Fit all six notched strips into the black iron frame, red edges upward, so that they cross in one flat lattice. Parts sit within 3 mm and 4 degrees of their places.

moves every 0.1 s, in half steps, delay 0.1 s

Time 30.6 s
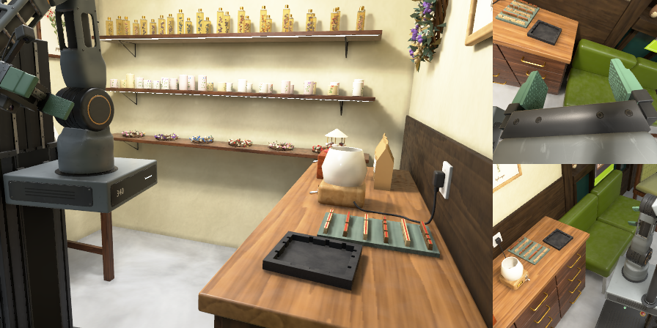C512 R411511415592527473486458410094e391440484

hold
B500500503
B500500512
B500500524
B500500536
R502500501 B500500546
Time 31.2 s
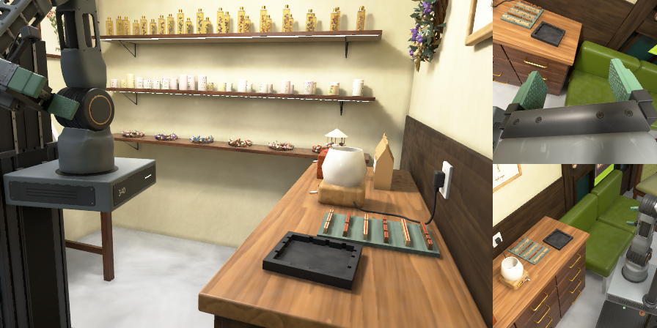C512 R413511416593527476490458410094e391440485

B500500556
B500500563
B500500570
B500500574
B500500577
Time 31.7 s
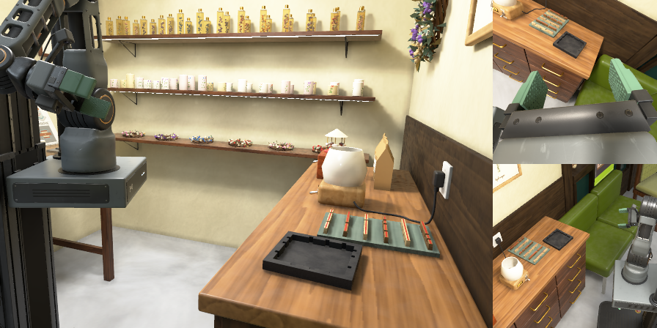C512 R430511427596527500512458410094e392440488

B500500577
B500500577
B500500574
B500500570
B500500564
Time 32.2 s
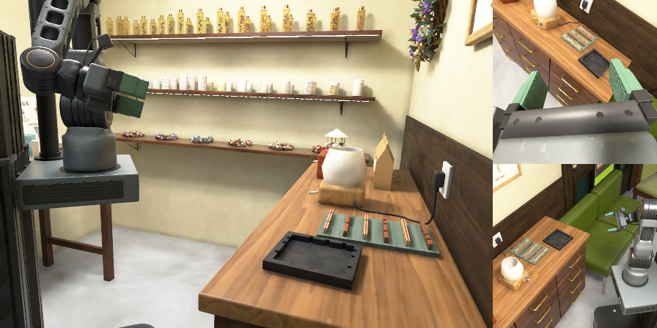C512 R446511445592527527537458417094e393440492

B500500556
B500500547
B500500535
B500500525
B500500513
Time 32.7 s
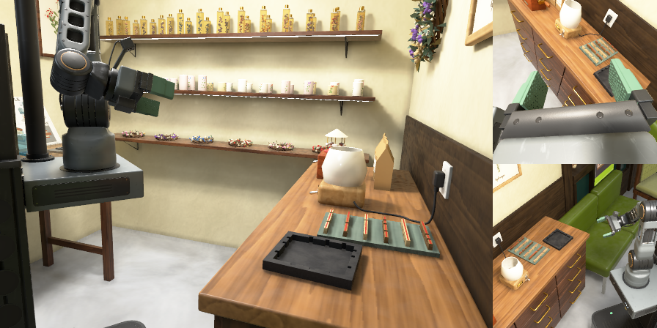C512 R453511458586527543551458425094e392440495

R499500497 B501500501
B504500490
R500500500 B509500479
B514500469
B519499460
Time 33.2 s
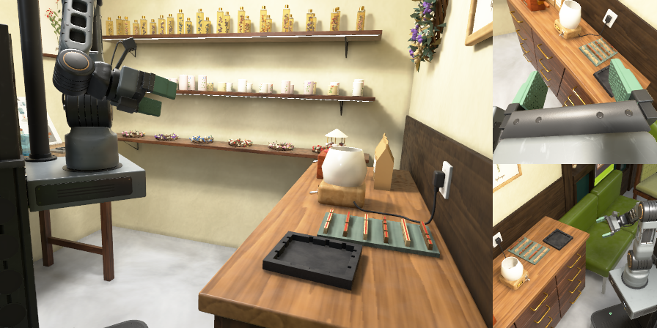C512 R454511457587527541549458424094e394440496

B523499451
B527499445
R501500498 B530498438
B533498431
B535497426
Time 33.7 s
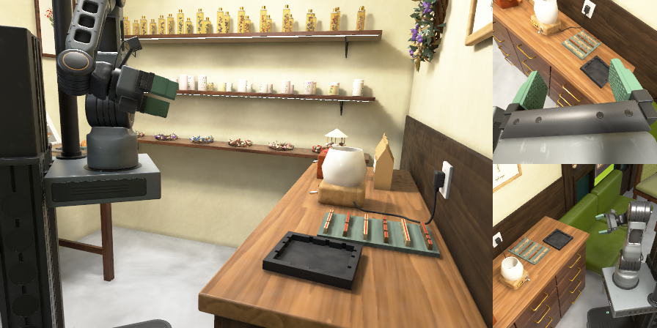C512 R458511449594527522532458415094e406440499

B536497425
B538497423
B539497423
B538497421
B537497424
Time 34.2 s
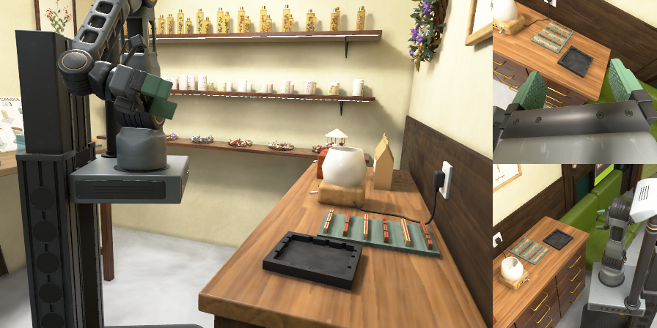C512 R461511436596527494506458410094e425440499

B535497428
B534498431
B531498436
B528498442
B524498450
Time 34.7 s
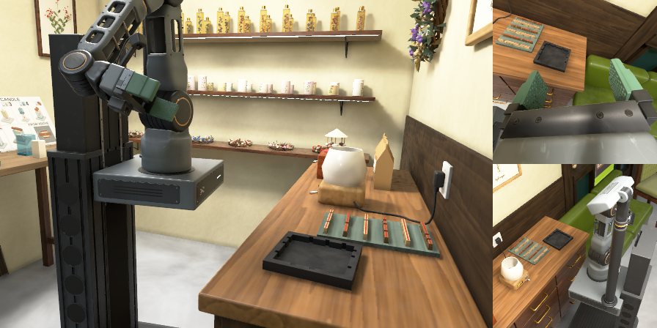C512 R460511424591527468482458411094e443440494

B520499460
B516499468
B512499477
B507499486
R502500501
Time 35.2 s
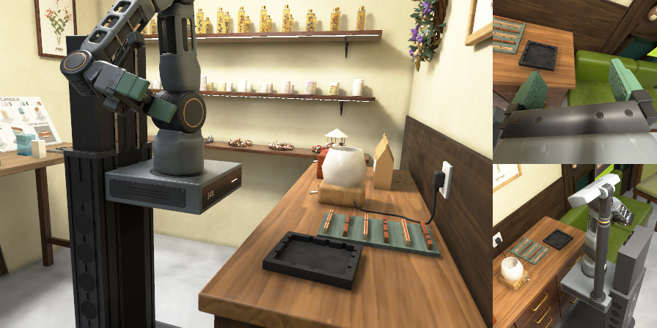C512 R459511418586527457471458414094e452440490

hold
hold
hold
R514504503503496499460 B500500500
R531510509505490498460
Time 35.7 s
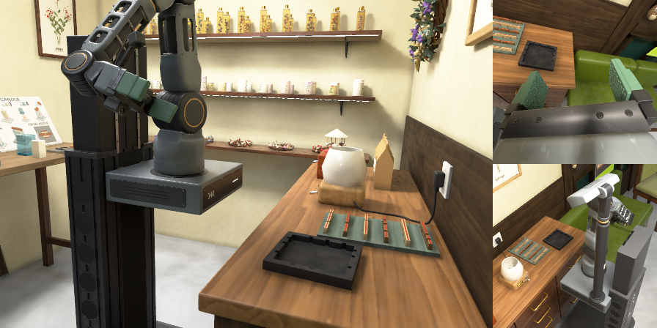C512 R459511418586527457471458414094e453440490

R554520516510480497460
R571524522514472496460
R577526522518468498460
R577528522517468500460
R574528524516468501462
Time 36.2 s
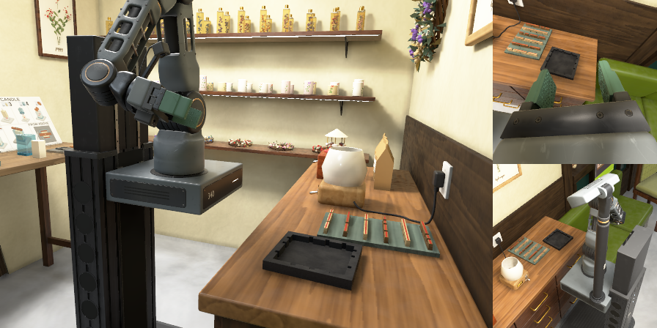C512 R476517423594529481490469405061e452440486

R572526525518466504500
R572526525517464506500
R571526522514466507500
R569526522512466508500
R570526524510464508500
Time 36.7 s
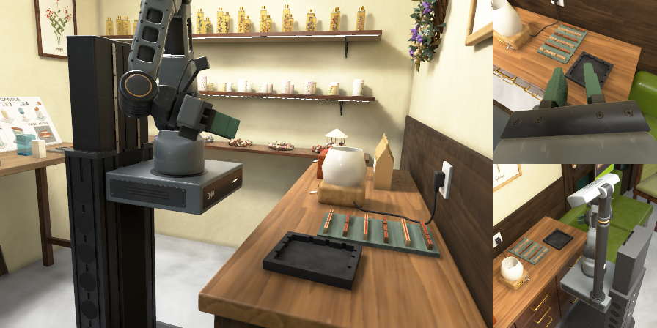C512 R494523429594533513519483403027e453441476

R572526523510464508500
R574528524509466510500
R576530524507466511500
R578530525504464512500
R583532524500464513500
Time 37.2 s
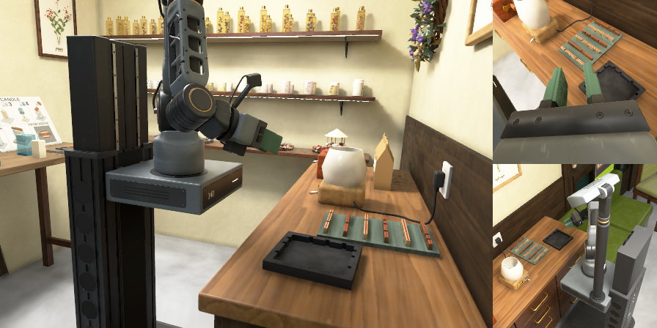C512 R516532436578539548554495416027e462446464

R586534526498466512500
R592536528498466512500
R596538527496466511500
R597538525492470510500
R597536525490472509500
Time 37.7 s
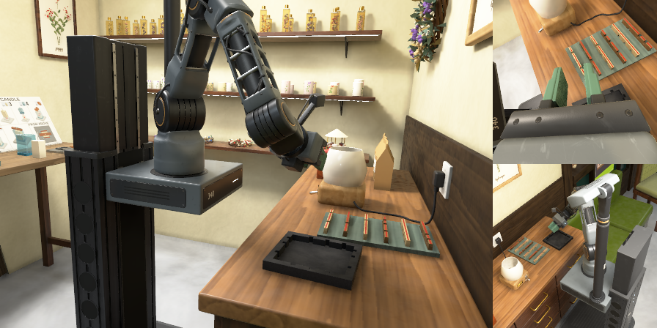C512 R541541443554548570579501438027e480454455

R597536525489474507500
R598538523488478504500
R598538523486480504500
R598538523485482501500
R598538523484486499500
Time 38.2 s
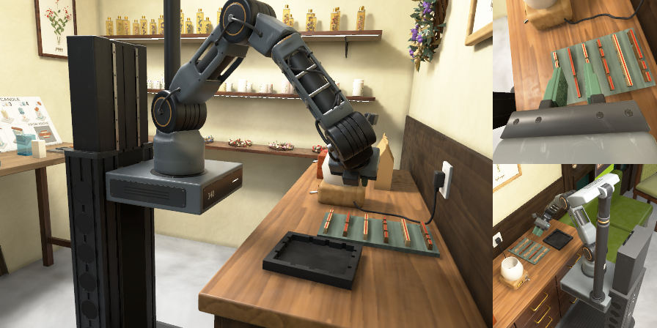C512 R567551449534559574591501458027e500466454

R597544521485488499500
R577558516489490501500
R553572512495494502500
R528562505499498504500
R510544501
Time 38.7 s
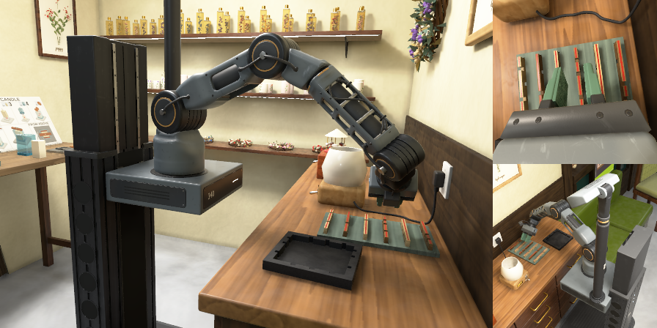C512 R587567453525565571595499468027e515484456

R501522498499502502500
hold
hold
hold
R498508499
R496518501500500500491
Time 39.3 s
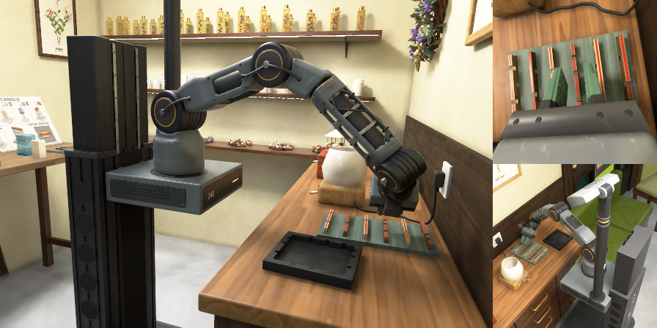C512 R587571453525566571594500467027e517489455

R496528501
R496534501498500499500
R497532501
R499524502
R500514500
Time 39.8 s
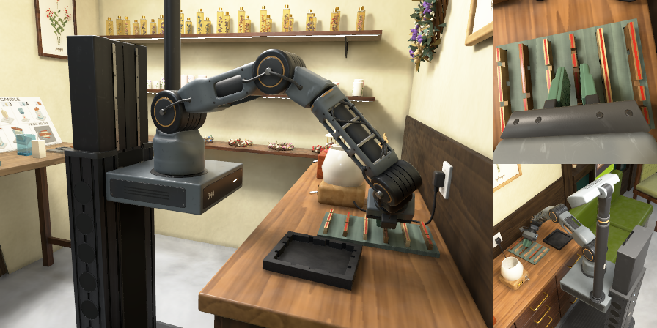C512 R586579454525566570594500467018e518492454

R501508498
hold
hold
R500500500500500500482
hold
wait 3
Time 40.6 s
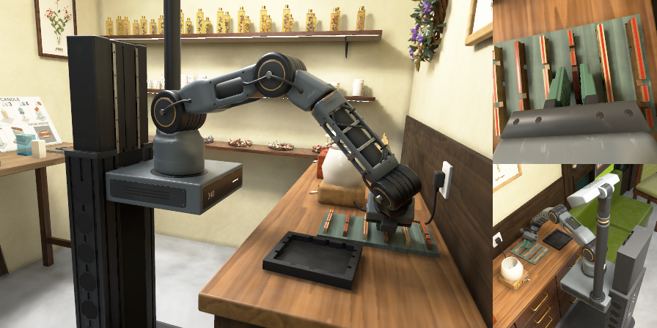C512 R586580453525567570594500467018e519494454

hold
hold
hold
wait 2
R500496500
R500490500
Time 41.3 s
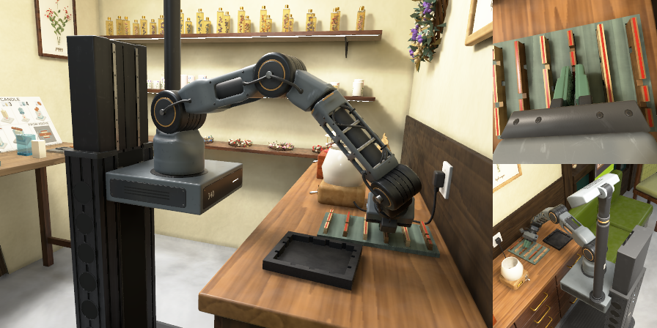C512 R586580453525566570594500467007e519494454

R500474500
R496460499
R480448485500502500500
R461444467
R441462450502502501500
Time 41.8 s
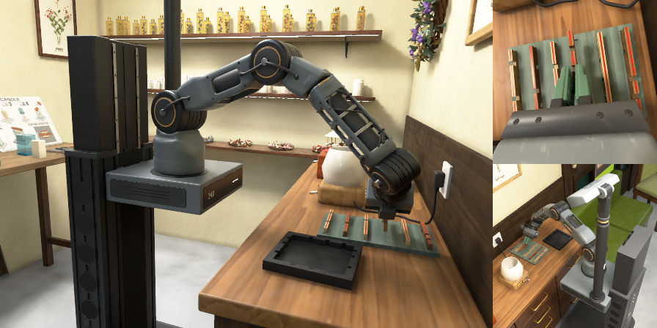C512 R583571451526567570594500466007e516488454

R428486439502504501500
R423500435
R423500435500502500500
R423502435500504500500
R421502435500504500500
